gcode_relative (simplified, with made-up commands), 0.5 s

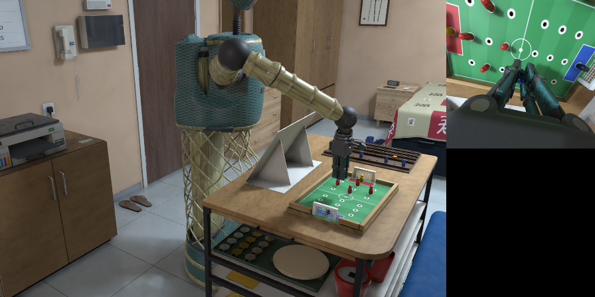R 682 -494 114, 0 1 -100, -29 -96 -1, 11. Base. Camera 827 -1996 749, -37 86 -34, 92 39 -1

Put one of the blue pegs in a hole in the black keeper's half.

G91 G1 X-47.5 Y-78.9 Z-18.6 A-0.2 B0.1 C1.9 S0.0
